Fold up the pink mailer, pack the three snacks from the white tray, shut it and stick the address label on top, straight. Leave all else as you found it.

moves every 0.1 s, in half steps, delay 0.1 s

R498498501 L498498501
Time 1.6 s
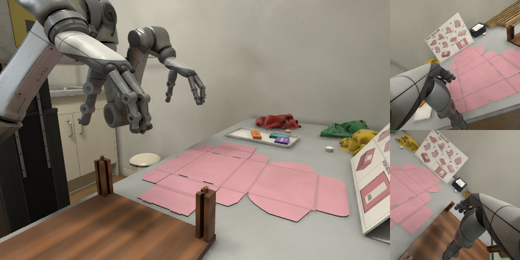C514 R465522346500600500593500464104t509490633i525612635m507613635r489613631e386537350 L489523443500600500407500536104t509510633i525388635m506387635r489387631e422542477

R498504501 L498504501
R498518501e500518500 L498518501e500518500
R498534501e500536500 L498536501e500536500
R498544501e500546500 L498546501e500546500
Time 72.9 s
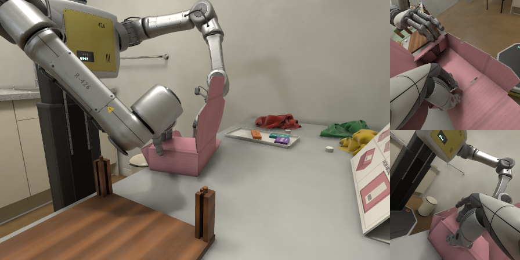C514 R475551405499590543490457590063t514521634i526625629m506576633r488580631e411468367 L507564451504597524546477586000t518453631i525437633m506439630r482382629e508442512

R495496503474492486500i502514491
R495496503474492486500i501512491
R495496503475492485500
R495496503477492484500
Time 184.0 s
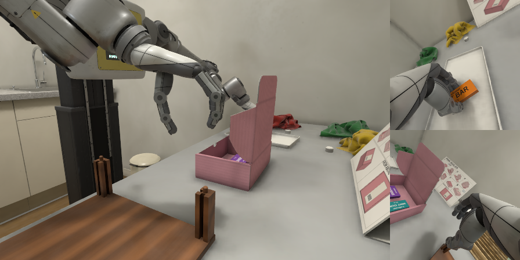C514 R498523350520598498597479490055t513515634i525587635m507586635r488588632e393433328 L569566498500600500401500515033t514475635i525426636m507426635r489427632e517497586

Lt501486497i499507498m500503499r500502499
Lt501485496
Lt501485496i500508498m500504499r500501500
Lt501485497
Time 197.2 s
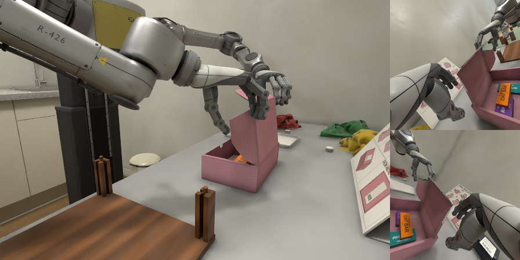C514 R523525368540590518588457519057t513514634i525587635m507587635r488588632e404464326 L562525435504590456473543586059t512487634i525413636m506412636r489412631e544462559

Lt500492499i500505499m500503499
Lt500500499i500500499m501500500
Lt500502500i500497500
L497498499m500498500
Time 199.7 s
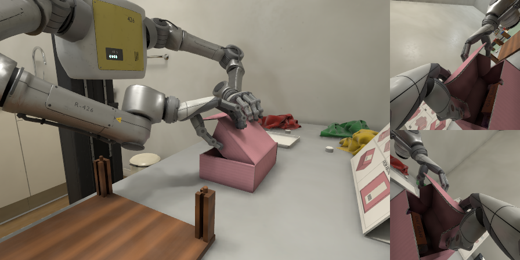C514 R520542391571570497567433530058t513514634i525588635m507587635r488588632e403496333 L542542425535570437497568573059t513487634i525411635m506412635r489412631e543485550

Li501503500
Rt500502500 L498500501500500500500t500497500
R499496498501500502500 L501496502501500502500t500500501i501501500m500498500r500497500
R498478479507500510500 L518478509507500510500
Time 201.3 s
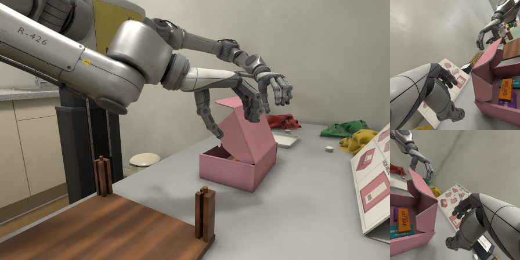C514 R520527364543589515587455518057t513514634i525588635m507587635r488588632e398467326 L565527438506589455477545586062t512488634i525410635m506410635r489409631e541471563

hold
hold
R509492489497508499500 L489486498496488498500t501497500i500503500m500503500r500503500
R520484477495518496500e530460499 L483472497492476496500t501495500i500505500m500505500r500505500e525380469
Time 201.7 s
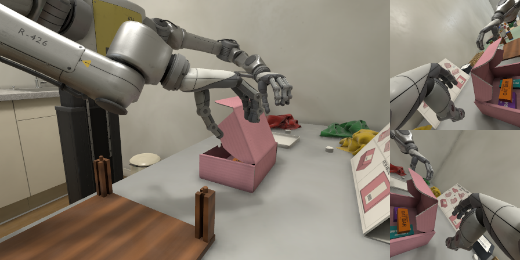C514 R521527364543589514588455517057t513514634i525588635m507587635r488588632e399466325 L564526437508589454475546585061t512488634i525411635m506411635r489410631e542466562

R525480469493522497500e538450499 L484460501492472491500i500505500r500505500e518388466
R530488463491526497500e546454503 L482462502494466492500t500496500i500502500m500501500e510426469
R547502449488536496500e565462507 L477454501492456491500t500499500i500501500m500501500e511444463
R562512434484546494500e584476513 L471448493493448493500t500497500i500503500m500501500e517458443
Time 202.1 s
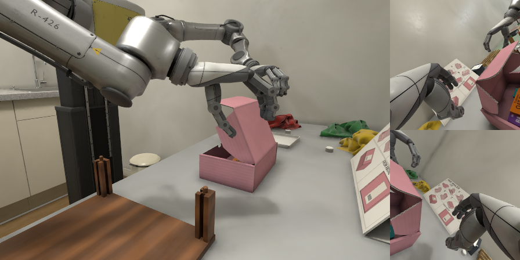C514 R528525355547588499588453502057t513514634i525588635m507587635r488588632e408456326 L561517437524585452457553573052t513483634i525415635m506414635r489415631e545447556

R568520425482552495500e592494518 L464448479502444499500t500501500i500501500e524460411
R568524422482554495500e595510523 L457458461514448510500t500501500e526456381
R567524423482554495500e598524530 L452468443523456523500t500501500i500499500e519446364
R568522425481552493500e600534536 L451480434529466531500i500499500e506438363
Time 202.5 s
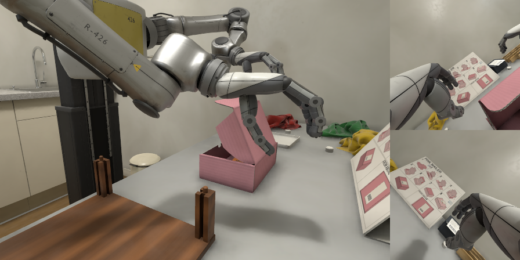C514 R541529339546586476583449478057t513514634i525588635m507587635r488588632e422456329 L555509432534588466433548557051t513483634i525416636m506415635r489415631e549440542

R569522427481552493500e602544547 L450486430533476538500e492430370
R559516441484546494500e589546546 L452490429534484542500e480430378
R532508469491526497500 L455494429533492545500
L457498433533498545500
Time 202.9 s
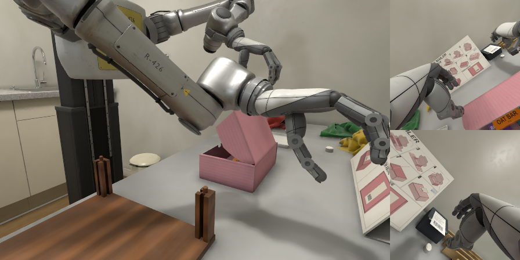C514 R554533324536580453570443458057t513514634i525588635m507587635r488588632e442464338 L545508417507600496415508552052t513483634i525415635m506415635r489415631e546423510

L458502434531506546500
L462516441528512544500
L471546454522512536500
L484558472515508526500
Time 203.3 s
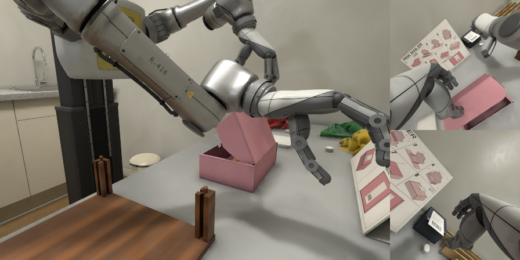C514 R554533324536580452570442458057t513514634i525588635m507587635r488588632e443465338 L536512405477596517422471555052t513483634i525415635m506415635r489415631e542422493

L492538488
hold
hold
hold
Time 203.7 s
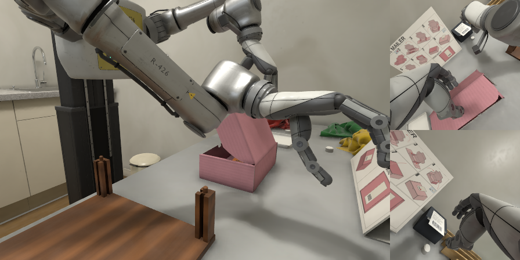C514 R554533324536580452570442458057t513514634i525588635m507587635r488588632e443464338 L534517404472594521425465556052t513483634i525415635m506415635r489415631e542425490

hold
hold
L502500503
R499498503
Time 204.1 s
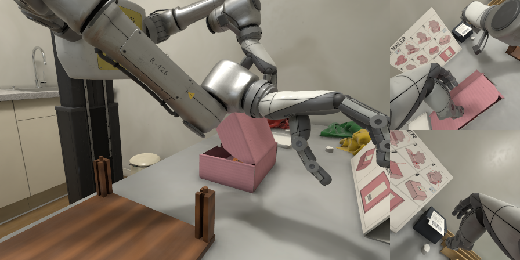C514 R554533324536580452570443458057t513514634i525588635m507587635r488588632e443465338 L535517403472594521424465556052t513483634i525415635m506415635r489415631e542425490

L501498504
hold
hold
L496518505e500514490
L495540506e502522489
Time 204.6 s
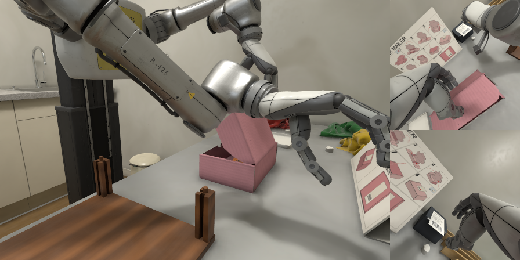C514 R554533324536580452570443458057t513514634i525588635m507587635r488588632e443465338 L535518404472594520424465556052t513483634i525415635m506415635r489415631e542426490

L498550504
L502550503498500497500
L496544508491500487500
L484538516484500477500t501497500
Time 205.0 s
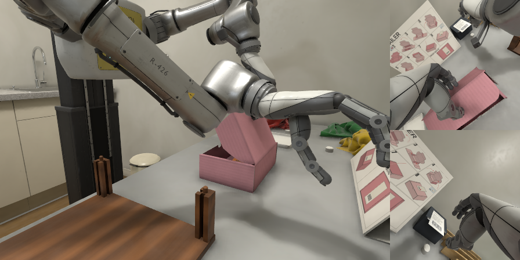C514 R554533324536580452570443458057t513514634i525588635m507587635r488588632e443465338 L535526404473594520424466556054t513486634i525415635m506415635r489415631e543430489

L474534522479500473500t501495500
L470534523478500471500t500497500i500501500r500501500
L468540524478500471500t501492500i500506500m500503500r500505500
R501498502 L470538520478500471500t501490499e509560499
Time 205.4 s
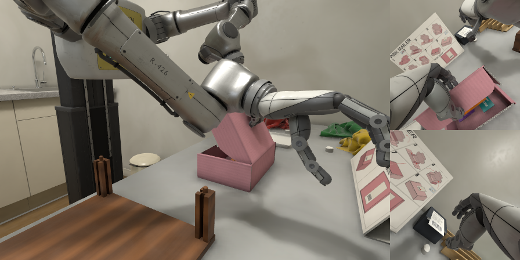C514 R554533324536580452570442458057t513514634i525588635m507587635r488588632e443465338 L531534407494600505420492559057t512487634i525414635m506414635r489415631e546440492

L474536518478500471500t501489499i500504500r500504500e504564492
L477538516478502471500t501490499e502566489
L478540515478502471500t500492500
R498498501500502500500 L482542512478500471500
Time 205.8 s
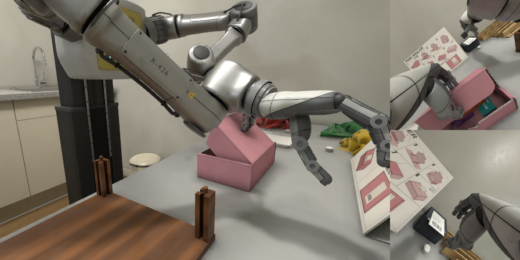C514 R554533324536580452570443458057t513514634i525588635m507587635r488588632e443465338 L527540409516598489421519558054t513485634i525416635m506415635r489420631e546453490

L483542511478500471500t500492500r500501500
L488540511479500473500t500492499e487572480
L491526508488500482500t500493499e489544483
Lt500493499e493518490
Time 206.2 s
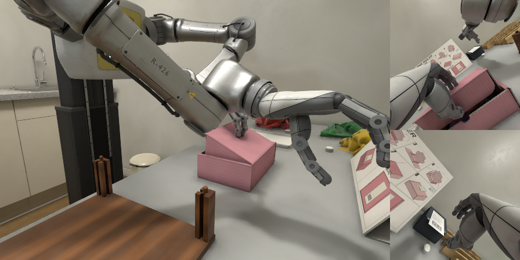C514 R554533324536580452570443457057t513514634i525588635m507587635r488588632e443465338 L525547411535590474427543553053t513485634i525416636m506415635r489420631e544467486

Lt500495500i500502500
R499496503 Lt500496500
L498502501502500503500t500497500i500501500m500501500
L495502503508500512500t500498500r500501500
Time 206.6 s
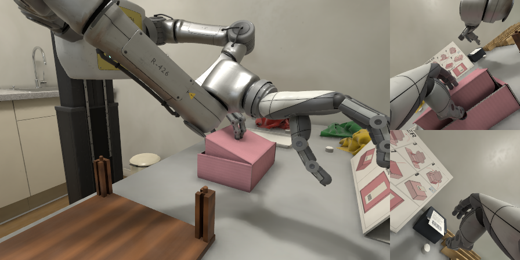C514 R554533324536580452570443457057t513514634i525588635m507587635r488588632e443465338 L524548411536590474428545553054t513485634i525416636m506415635r489420632e544467485

L491502504515500522500t500499500i500499500m500499500r500499500
L489502505518500526500t500499500e508468512
L491500504520500525500m500501500r500499500e508466512
L493500504520500525500t500499500i500501500m500501500r500499500e506464508
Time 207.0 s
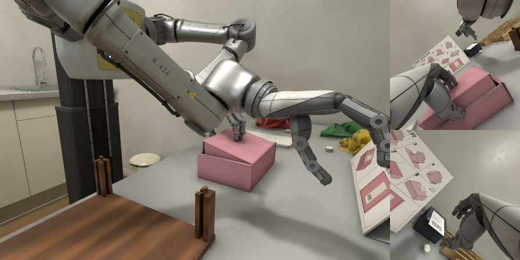C514 R555533324536580452570443457057t513514634i525588635m507587635r488588632e443465338 L523549412523596483423528557059t512487634i525413636m506411636r489418632e545461487

L497500502518500526500t500502500i500498500m500499500r500497500e506468508
L501500502518500526500t499504500i500494500m500497500r500493500
L501500502517500525500i500494500m500497500r500490500
L503504501515500519500m501498500r500493500
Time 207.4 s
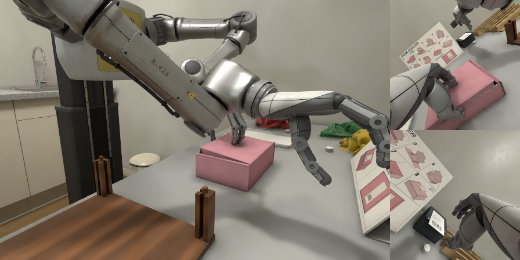C514 R554533324536580452570443457057t513514634i525588635m507587635r488588632e443465338 L521549412507600495420509559063t512488634i525411636m506408635r489415632e546456489

L500510500512500514500i500500499
L498508501507500510500e498496497
Lt500500499i500502500e502496499
L499502503
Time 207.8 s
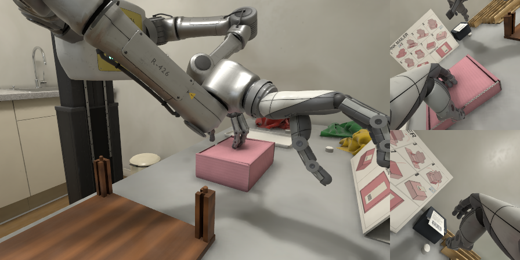C514 R554533324536580452570443457057t513514634i525588635m507587635r488588632e443465338 L521550412496600504419494559067t512490634i525408635m507407635r489408632e546453489

hold
hold
hold
Rt501503500i500496500m500497500r500496500 L508454512497506499500t501496500i500504500m500503500r500503500
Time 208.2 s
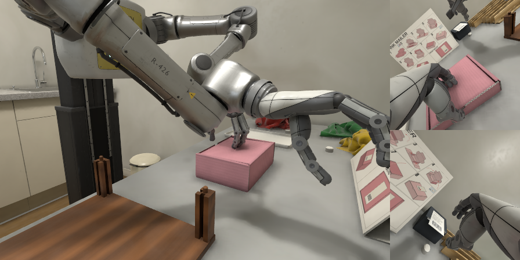C514 R554533324536580452570443457057t513514634i525588635m507587635r488588632e443465338 L521550412496600503419495559067t512490634i525409635m507407635r489408632e546453489

Rt501507500i500493500m500493500r500493500 L523412523495514496500t501492500i500507500m500507500r500507500e513428554
Rt502510500i500490500m500490500r500490500 L551414547487530492500t502490500i500510500m500510500r500510500e521432606
Rt502510500i500490500m500490500 L577446571482544488500t502489500i500510500m500510500r500510500e526470659
Rt500504500i500498500m500499500r500495500 L594466589478552486500t502490500i500511500m500510500r500510500e516500692
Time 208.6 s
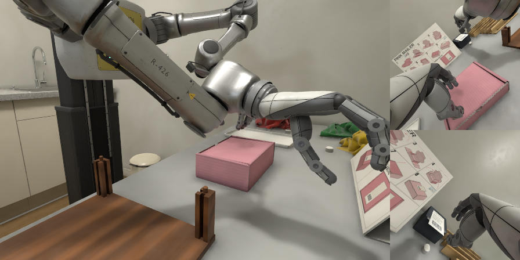C514 R554533324536580452570443457037t514524634i525577635m507577635r488579632e443465338 L531535420501600496433504574045t514480634i525419635m507417635r489418632e550442510

Rt500498500i500500501m500499500r500498500 L598474591475556485500i500505500m500505500r500506500e498512697
Rt500501500i500498500m500498500r500497500 L597476589475556485500t500499500i500504500m500505500r500504500e481516689
Ri500499500m500499500 L592478585478552486500t500499500m500504500
Rt501512498i499494498m500498499 L556488558489532491500t499500500m499500500
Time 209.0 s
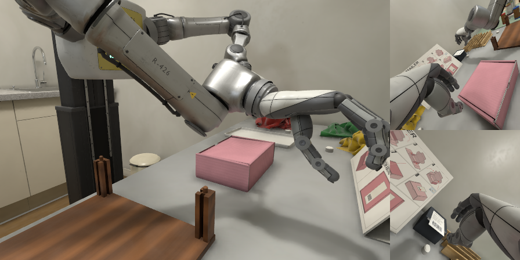C514 R555533324536580452570443457034t514525634i525575635m507575635r489575632e443465338 L551530437507597477467524592033t515474634i525426635m507425635r489425632e547444548

R497498499t500501500i500498500m500499500 L522498526t500494499i499504499m500500499
Rt500501500i500499500 Lt500499500i499500500m500501500
Rt500507498i500496499m500497499 L501500497500500500500i500501500m500501500
Rt500501500i500499500m500500501 Lt500495499i500503499m500502500
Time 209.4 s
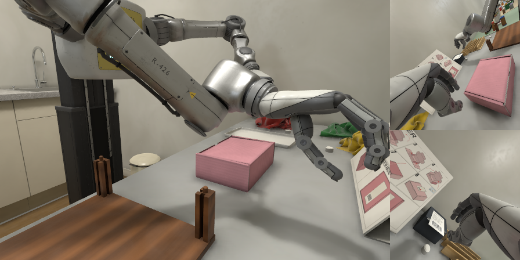C514 R555533324536580452570443457026t515531633i525572635m507574635r489575632e443465338 L554530440507597476473525593030t515472634i524428635m506425635r489425632e546446553

Rt499497501i500502501m500500501 Lt500502500i500499500m500499500
Lt500497500i500501500m500501500
Lt499502501i500497501
R497498499 L496498501
R496496498t500499500 L494496499
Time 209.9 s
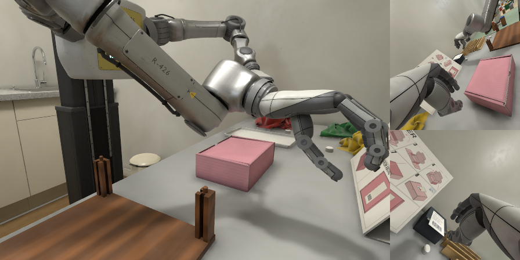C514 R555533324536580452570443457029t515528634i525574636m507574636r489575632e443465338 L554529440507597476473525593028t515471634i524428635m506426635r489425632e546446553

hold
hold
hold
R506534498
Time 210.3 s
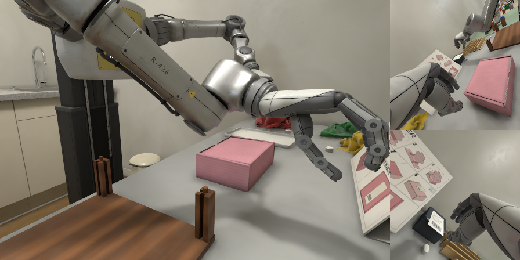C514 R554533324536580452570443457030t515528634i525574636m507574636r489575632e443465338 L554529440507597476473525593029t515472634i524427635m506427635r489425632e546446553

R516570492e530556526
R523588487e535568534
R526576485e535564537
R533550480
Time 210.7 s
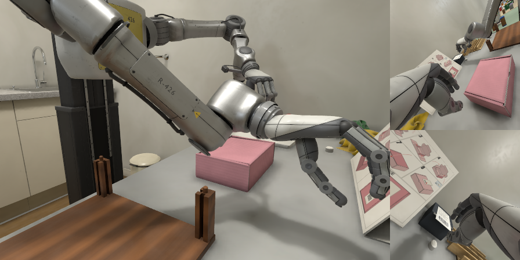C514 R558547322536580452570443457030t515528634i525574636m507574636r489574632e448476343 L554529440507597476473525593029t515472634i524427635m506427635r489425632e546446553

R539522476
R543504474
R541500475
R526496485
